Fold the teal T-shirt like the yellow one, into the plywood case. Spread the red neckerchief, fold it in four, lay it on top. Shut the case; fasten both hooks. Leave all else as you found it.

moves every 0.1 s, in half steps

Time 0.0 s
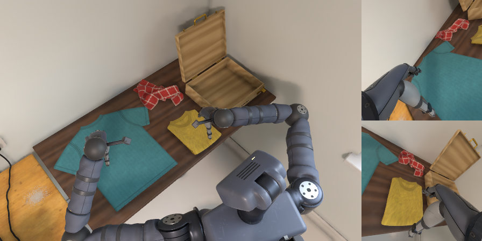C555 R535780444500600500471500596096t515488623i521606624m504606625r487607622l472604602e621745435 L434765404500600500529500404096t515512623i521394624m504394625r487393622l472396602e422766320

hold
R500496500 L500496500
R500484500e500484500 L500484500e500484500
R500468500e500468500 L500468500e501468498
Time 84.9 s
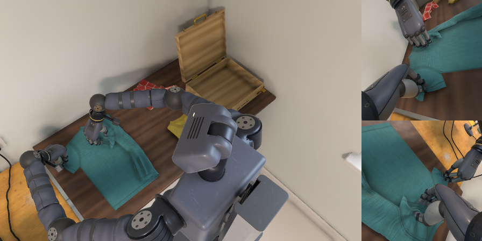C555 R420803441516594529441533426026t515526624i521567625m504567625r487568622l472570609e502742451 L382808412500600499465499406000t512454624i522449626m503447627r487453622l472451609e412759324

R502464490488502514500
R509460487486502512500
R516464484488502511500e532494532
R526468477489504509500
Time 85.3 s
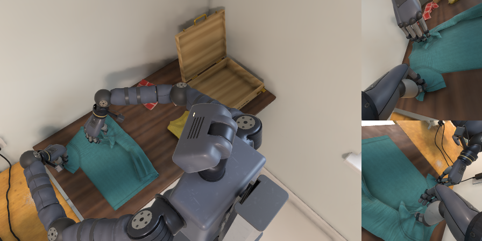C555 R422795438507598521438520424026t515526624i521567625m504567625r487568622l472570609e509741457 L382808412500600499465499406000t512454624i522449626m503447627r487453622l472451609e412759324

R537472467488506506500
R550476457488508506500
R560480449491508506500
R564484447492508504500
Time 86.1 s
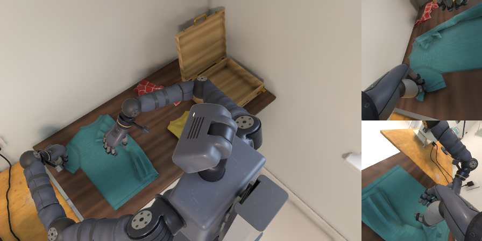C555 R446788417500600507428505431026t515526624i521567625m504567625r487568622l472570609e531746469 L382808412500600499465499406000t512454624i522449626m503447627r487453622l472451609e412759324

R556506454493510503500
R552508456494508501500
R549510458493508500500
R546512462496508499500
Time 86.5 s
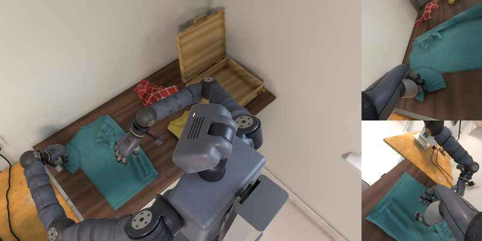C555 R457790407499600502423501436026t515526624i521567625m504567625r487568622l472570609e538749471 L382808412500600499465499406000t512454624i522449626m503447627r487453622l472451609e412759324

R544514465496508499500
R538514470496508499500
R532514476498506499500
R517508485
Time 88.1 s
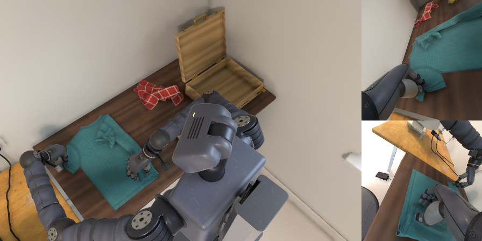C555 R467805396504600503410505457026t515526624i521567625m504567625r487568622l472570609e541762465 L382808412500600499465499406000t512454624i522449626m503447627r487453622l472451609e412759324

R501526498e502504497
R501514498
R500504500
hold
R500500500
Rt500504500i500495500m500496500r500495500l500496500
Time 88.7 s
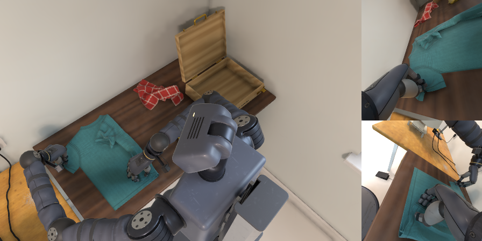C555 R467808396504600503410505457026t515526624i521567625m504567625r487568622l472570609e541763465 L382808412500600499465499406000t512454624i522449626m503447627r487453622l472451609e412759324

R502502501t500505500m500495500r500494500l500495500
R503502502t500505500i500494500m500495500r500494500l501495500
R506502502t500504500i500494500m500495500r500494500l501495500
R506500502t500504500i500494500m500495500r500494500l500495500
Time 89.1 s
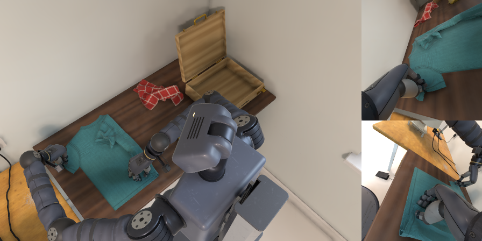C555 R467808397504600503410504457015t515532624i521561626m504562625r487561622l473564609e542763465 L382808412500600499465499406000t512454624i522449626m503447627r487453622l472451609e412759324

R506500502t500504500i500494500m500495500r500494500
R505500503t500505500i500494500m500495500r500494500l500496500
R505500503t500505500i500494500m500495500r500494500l500496500
R506498502t500505500i500493499m500495500r500494499l500496500
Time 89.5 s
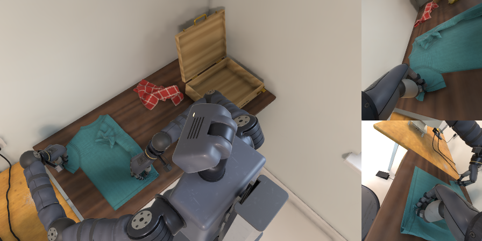C555 R468808397504600503410505457003t515537625i521554626m504556626r487553622l472559609e543763465 L382808412500600499465499406000t512454624i522449626m503447627r487453622l472451609e412759324

Rt500505500i500493499m500494500r500494499l500495500
Rt500506500m500494500l500495500
Rt500507499m500494499l501495500
Rt500510497i499494498m500497498l501495500
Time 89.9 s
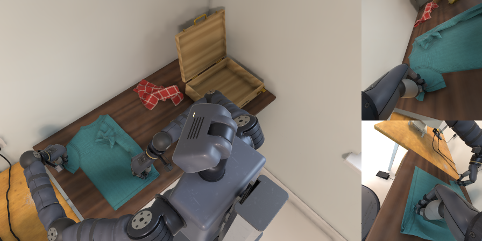C555 R469808397504600503410504457000t515537626i522550626m504550626r487547621l472553609e544763466 L382808412500600499465499406000t512454624i522449626m503447627r487453622l472451609e412759324

Rt502526489i498486494m500494496
Rt504539480i497479490m501490494
Rt506542477i497476488m501489494l500499500
hold
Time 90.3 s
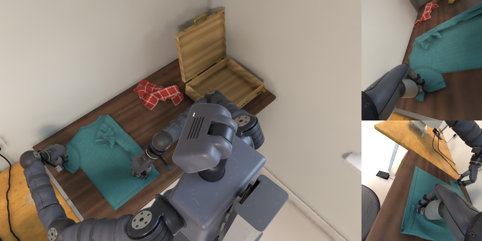C555 R469808397504600503410505457000t515541625i522550626m506550626r487547621l473549609e544763466 L382808412500600499465499406000t512454624i522449626m503447627r487453622l472451609e412759324

hold
hold
R501496498501498498500
R503490500
R504488498502496497500
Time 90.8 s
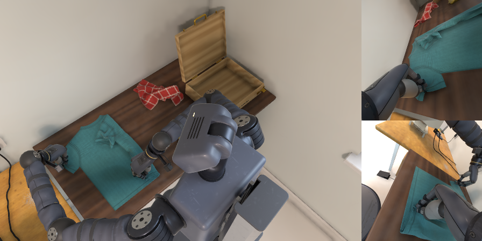C555 R469807397504600503410505456000t515541625i522550626m506551626r487547621l473549609e543762466 L382808412500600499465499406000t512454624i522449626m503447627r487453622l472451609e412759324

R504486498502494497500
R502486497504494498500
R501488498504496498500
hold
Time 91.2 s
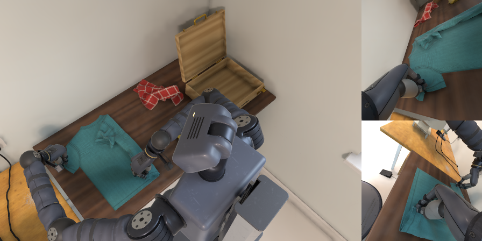C555 R470804397506600506412509453000t515541625i522550626m506551626r487547621l473549609e541760466 L382808412500600499465499406000t512454624i522449626m503447627r487453622l472451609e412759324

hold
R502500501
hold
hold
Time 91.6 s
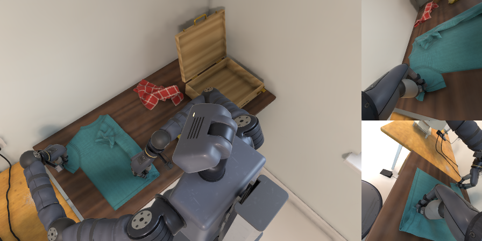C555 R470804397506600506412509453000t515541625i522550626m506551626r487547621l473549609e541760466 L382808412500600499465499406000t512454624i522449626m503447627r487453622l472451609e412759324

R506496502498498499500
R512492504498496499500
R515488506500494500500
R517488507500492500500
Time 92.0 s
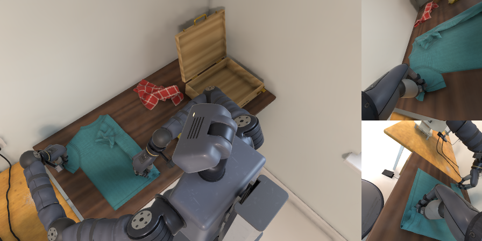C555 R472803398507600506414509450000t515541625i522550626m506551626r487547621l473549609e542758468 L382808412500600499465499406000t512454624i522449626m503447627r487453622l472451609e412759324

R519490508498492499500
R519492508498492499500
R520496506498490499500
R521498508498488499500
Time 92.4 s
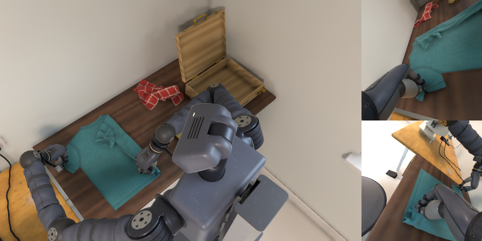C555 R476801400507600505417509444000t515542625i522550626m506551626r487547621l473549609e547756470 L382808412500600499465499406000t512454624i522449626m503447627r487453622l472451609e412759324

R521500508498488499500
R520504506500488497500
R514508505502490497500
R506508499503492495500
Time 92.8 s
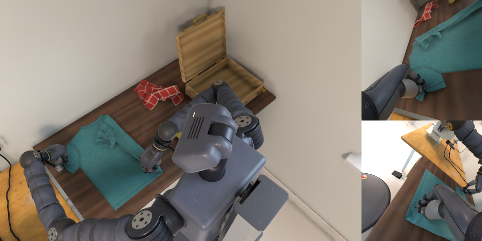C555 R480802401508599506423510437000t515542625i522550626m506551626r487547621l473549609e550754471 L382808412500600499465499406000t512454624i522449626m503447627r487453622l472451609e412759324

R497510493503494495500
R491512492505496493500
R488514489505498493500
R484512484506498495500
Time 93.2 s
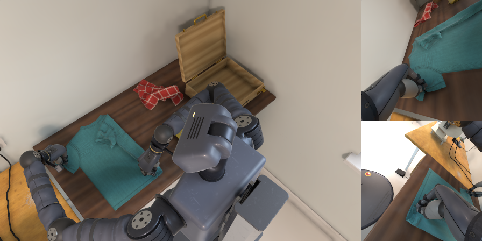C555 R479804399512599510425516435000t515542625i522550626m506551626r487547621l473549609e544755470 L382808412500600499465499406000t512454624i522449626m503447627r487453622l472451609e412759324

R484512484506498495500
R483510486506498495500
R491506492
R498502496
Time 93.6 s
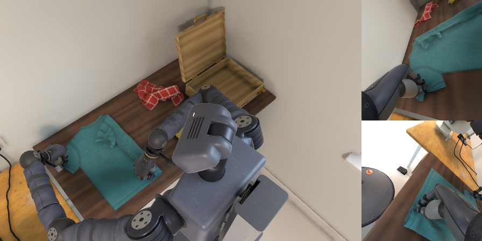C555 R476806397516598514427521435000t515542625i522550626m506551626r487547621l473549609e537756467 L382808412500600499465499406000t512454624i522449626m503447627r487453622l472451609e412759324

hold
hold
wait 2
R498498499t506538478
R497496498497502500500t504527486i498486494m499494496r500504501l499504501
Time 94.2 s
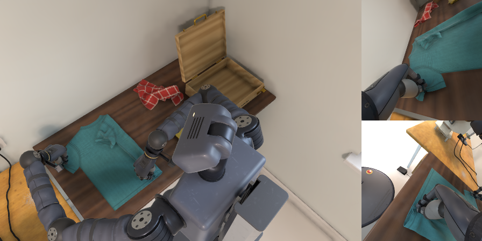C555 R476807396516598514427521435000t515542625i522550626m506551626r487547621l473549609e537756467 L382808412500600499465499406000t512454624i522449626m503447627r487453622l472451609e412759324

R495496497t501505496i499503499m498505498r500508500l499511501
R497498498498500503500t500488500i499508499m498512500r499520502l499517501
R497496498t500484500i498515499m499514500r500515501l500513500
R497496498499500502500t501482501i498515499m499511500r501509500l501506499
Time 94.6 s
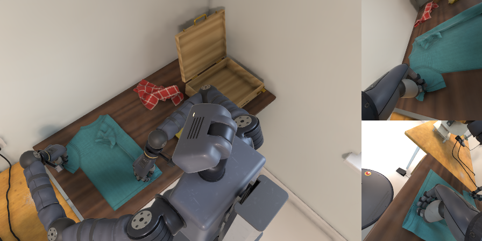C555 R475806396514598512426519435010t515535624i521558625m504562625r487564623l471564610e537756467 L382808412500600499465499406000t512454624i522449626m503447627r487453622l472451609e412759324

R495496497499500502500t500492501i499509501m500504500r501502499l501504499
R495496497t500499500i500502500
R497498498499500502500
Rt500502500i501498500
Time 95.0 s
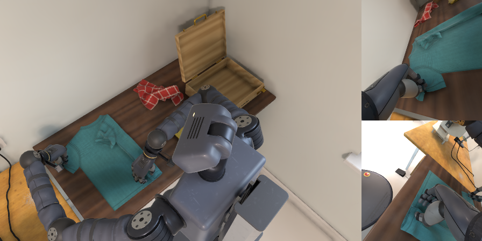C555 R474805395513599511426517435024t515528624i521566625m504566625r488566622l472568609e537756467 L382808412500600499465499406000t512454624i522449626m503447627r487453622l472451609e412759324

hold
hold
R496480495498500503500
R490464490495500507500
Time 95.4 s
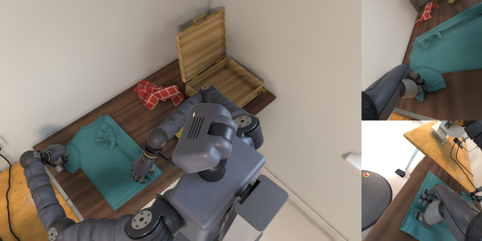C555 R474804395512599510426516435022t515528624i521565625m504566625r488566622l472568609e537756467 L382808412500600499465499406000t512454624i522449626m503447627r487453622l472451609e412759324

R481462482495500507500
R472468473494500505500
R459474464494500505500
R448478456495500507500
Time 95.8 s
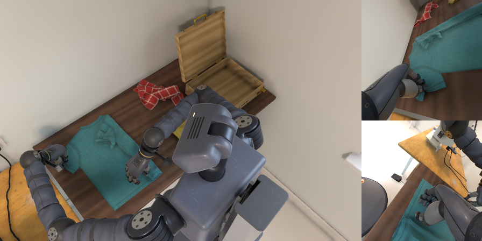C555 R467796389507600506425509434022t515528624i521565625m504566625r488566622l472568609e530755465 L382808412500600499465499406000t512454624i522449626m503447627r487453622l472451609e412759324

R444484451495500507500e440500468
R442492450495500507500e442502464
R445504452497500505500
R450514456497500505500
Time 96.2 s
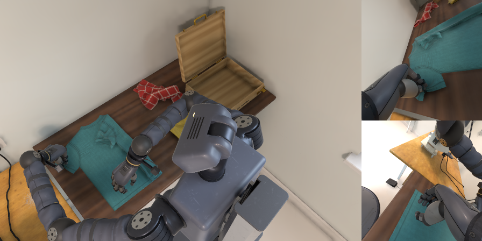C555 R455795378504600503425505434022t515528624i521565625m504566625r488566622l472568609e518756457 L382808412500600499465499406000t512454624i522449626m503447627r487453622l472451609e412759324

R455524459497500505500
R459530464497500505500
R465530470
R473528476
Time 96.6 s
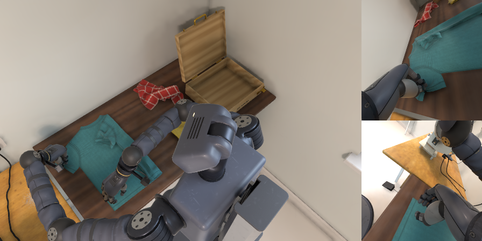C555 R445801370501600501425501434022t515528624i521565625m504566625r488566622l472568609e511760449 L382808412500600499465499406000t512454624i522449626m503447627r487453622l472451609e412759324

R485516487499500502500
R496504495
hold
hold
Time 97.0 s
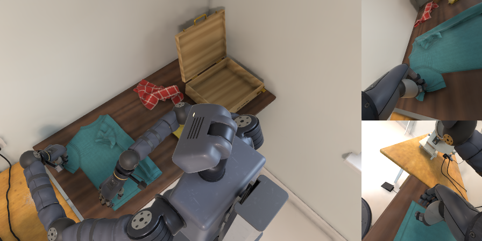C555 R443803368501600500425501434022t515528624i521565625m504566625r488566622l472568609e510761447 L382808412500600499465499406000t512454624i522449626m503447627r487453622l472451609e412759324

hold
R498512499
R498522499499500502500
R498524496
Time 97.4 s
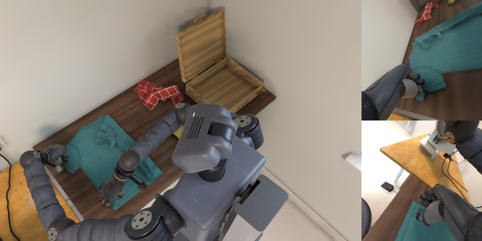C555 R443805368500600500425500434022t515528624i521565625m504566625r488566622l472568609e511763446 L382808412500600499465499406000t512454624i522449626m503447627r487453622l472451609e412759324

R497522498
R498514499
hold
hold
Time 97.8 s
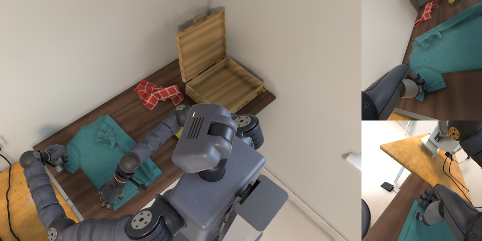C555 R443808367500600500425500434022t515528624i521565625m504566625r488566622l472568609e511764446 L382808412500600499465499406000t512454624i522449626m503447627r487453622l472451609e412759324

hold
R500502500
R500508500
hold
hold
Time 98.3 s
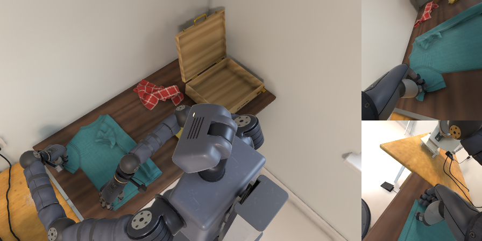C555 R443809367500600500425500434022t515528624i521565625m504566625r488566622l472568609e512765445 L382808412500600499465499406000t512454624i522449626m503447627r487453622l472451609e412759324

R500502500
hold
R500504500
hold
hold
R500504500
Rt501500500
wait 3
R502506501t500504500i500495500m500495500r500494500l500495500
R505504503
R508504506t500505500i500495500m500495500r500494500l500495500
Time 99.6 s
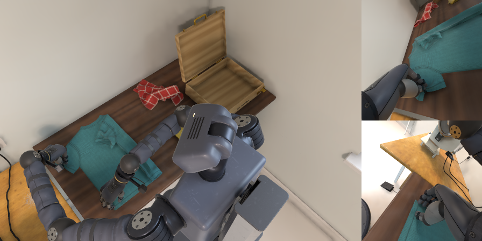C555 R443809368500600500425500434017t515530624i521562625m504562625r488561622l472564609e512765446 L382808412500600499465499406000t512454624i522449626m503447627r487453622l472451609e412759324

R508506506t500504500i500495500m500495500r500494500l500495500
R507506505t500504500i500495500m500495500r500494500l500495500
R507504505i500495500m500495500r500494500l500495500
R505506503t501503501i500495500m500495500r500494499l500495500
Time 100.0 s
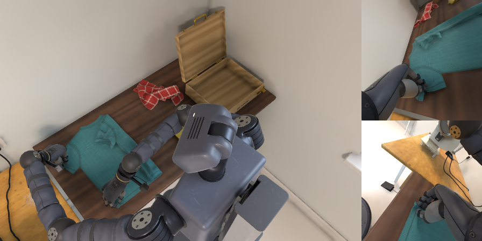C555 R444809369500600500425500434005t514536624i521556626m504556625r488554622l472558609e513765447 L382808412500600499465499406000t512454624i522449626m503447627r487453622l472451609e412759324

Rt501503501i500495500m500495500r500494499l500495500
Rt501504501i500494500m500495500r500494500l501494500
Rt501506500i500494499m500494500l501494500
Rt501508499i499494498m500494499
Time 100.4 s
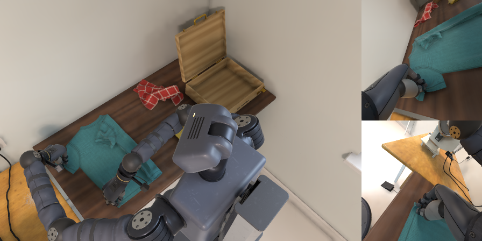C555 R444809369499600500425499434000t514538625i522552626m504552626r488548622l472552609e513765447 L382808412500600499465499406000t512454624i522449626m503447627r487453622l472451609e412759324

Rt501512497i499493498m500496498l500497500
Rt503527489i498485494m501492496
R500506503t505540479i497477489m501489493
Rt506542476i496476488m501487493
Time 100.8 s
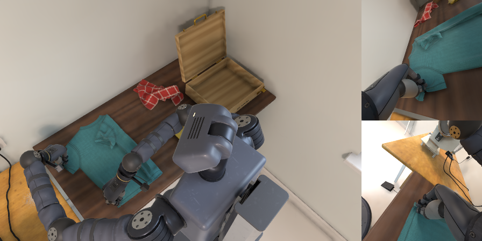C555 R445809369500600500425500434000t515541625i523551626m503550626r488547622l472549609e513765447 L382808412500600499465499406000t512454624i522449626m503447627r487453622l472451609e412759324

R500506500t506541477
Ri496476488
hold
hold
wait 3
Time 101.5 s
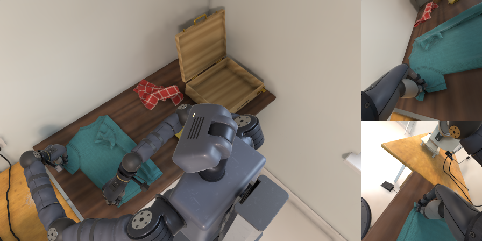C555 R444809369499600500425499434000t516542625i523552626m507551626r488547622l472549609e513765447 L382808412500600499465499406000t512454624i522449626m503447627r487453622l472451609e412759324

R503502500 L502492501502502501500
R503500500497500500500 L505486503
R504496501 L507482505500504503500
R504492501498500503500 L508480506499506504500
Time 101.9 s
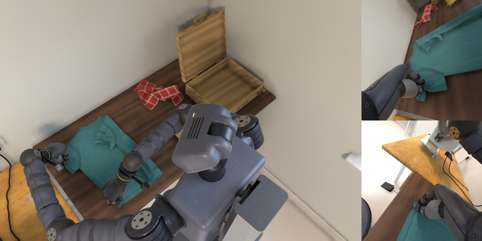C555 R445809369499600499425498434000t516542625i523552626m507551626r488547622l472549609e514765448 L383805413498600500463499407000t512454624i522449626m503447627r487453622l472451609e412758324

R503490502498500503500 L510478507499508504500
R503490502498500503500 L510480507499508504500
R503488502498500503500 L510478510499508504500
R503490502495500504500 L512478511499508504500
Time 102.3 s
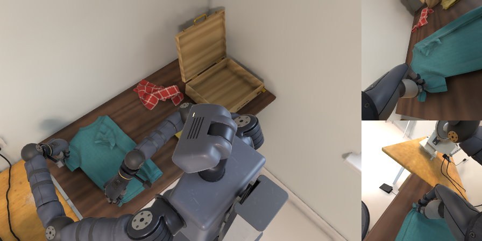C555 R445806369496600497425495434000t516542625i523552626m507551626r488547622l472549609e516765449 L385800414495600500457497410000t512454624i522449626m503447627r487453622l472451609e411757325

R505490503495500504500 L515478510499508504500
R505492503497500505500 L516478511499508504500
R506492502497500505500 L517478514500510507500
R507492505495500504500 L519480515498512506500
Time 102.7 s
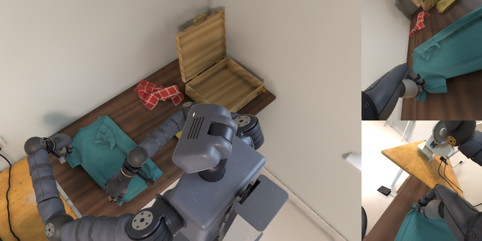C555 R446804370493600493425490434000t516542625i523552626m507551626r488547622l472549609e518766451 L388795417490600500451495413000t512454624i522449626m503446627r487453622l472451609e411755327

R507492507495500504500 L520480516498512506500
R508492506495500507500 L521480519497512508500
R508492506495500507500 L523478519497512508500
R510492507494500505500 L525478520497514508500
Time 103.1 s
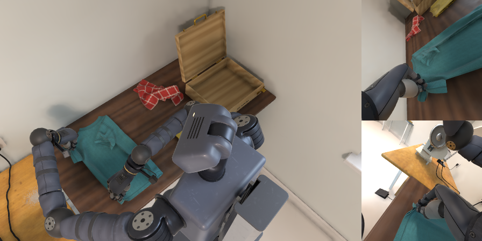C555 R448803371489599490426485435000t516542625i523552626m507551626r488547622l472549609e522766453 L392791421486599499445491417000t512454624i522449626m503446627r487453622l472451609e411753331

R510492510494500505500 L527480521496514509500
R510494510495500507500 L527482524496514509500
R511494508494500508500 L527484524496514509500
R511496508493500507500 L528486522493516510500
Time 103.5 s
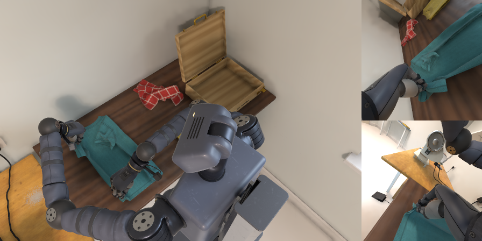C555 R450801373483597485427478436000t516542625i523552626m507551626r488547622l472549609e528768456 L398787426477597497436483425000t512451623i521452625m503446627r487453622l472451609e411751337

R512496511493500507500 L530490523493516510500
R510498510494500508500 L529494525493514510500t507469481
R510500510494500508500 L527498524493514510500
R511500508493500507500 L527502524493514510500
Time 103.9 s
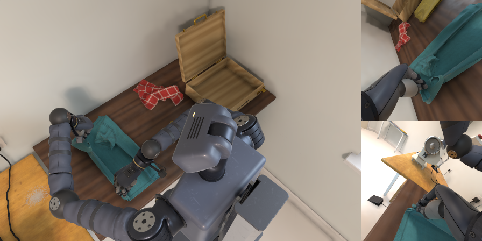C555 R452801375478595480428470437000t516542625i523552626m507551626r488547622l472549609e534769458 L405786432469595495429474434000t512449622i521454624m502446628r487453622l472451609e413748344

R510502510492500509500 L530504523493514510500
R510502510492500509500 L532506524492514511500e511486537
R511502508493500510500 L531508526490514510500
R511504508494500508500 L529508525490514510500
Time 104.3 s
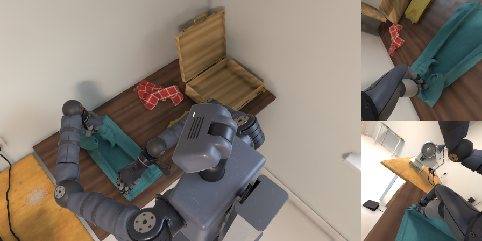C555 R454801377471592475430462439000t516542625i523552626m507551626r488547622l472549609e541770459 L411787437461592492425464444000t512449622i521454624m502446628r487453622l472451609e415746352

R510504510493500507500 L528510522490514510500
R509504508493500507500 L525510520490512510500
R510504507493500507500 L522512520493512510500
R510504507493500507500 L522512518493510510500
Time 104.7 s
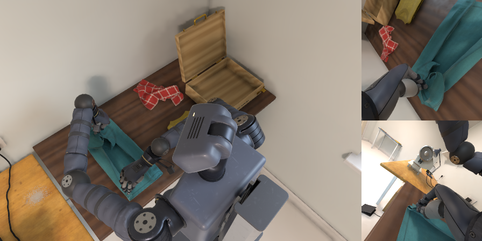C555 R456802379466589470433455441000t516542625i523552626m507551626r488547622l472549609e547770461 L416790442453588491424455454000t512449622i521454624m502446628r487453622l472451609e420744360

R510504507494500508500 L520512516492510509500
R508506506494500508500 L519514515492510509500
R505506506494500505500 L519516515493508507500
R505506506495500504500 L515520513493508507500
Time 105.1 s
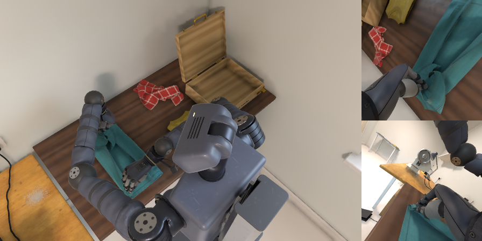C555 R458803380462586466435449444000t516542625i523552626m507551626r488547622l472549609e551770462 L420793445447584488424447463000t512449622i521454624m502446628r487453622l472451609e424744366

R507506505497500505500 L514520512494508505500
R507506505495500507500 L515520510495508507500
R505506503 L513518509495506507500
R505506503497500505500 L510518507494504505500
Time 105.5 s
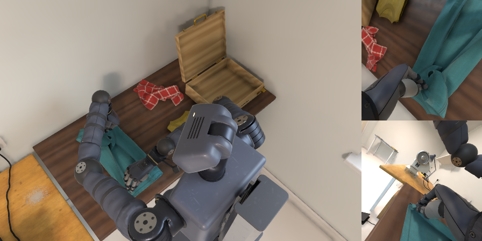C555 R459804381459584464437445445000t516542625i523552626m507551626r488547622l472549609e554769463 L422797447443581487425442469000t512448622i521454624m502446628r487453622l472451609e428744370

R505504503497500505500 L510516507495506504500
R505504503496500502500 L507514507497506505500
L505508503
hold
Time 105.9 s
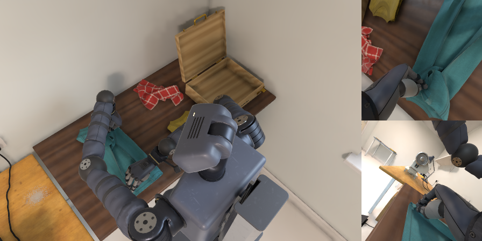C555 R460805382457582462438443446000t516542625i523552626m507551626r488547622l472549609e555768464 L424800448440579487425439473000t512448622i521454624m502446628r487453622l472451609e431744373

R498500499
hold
hold
R503500502 L500502503
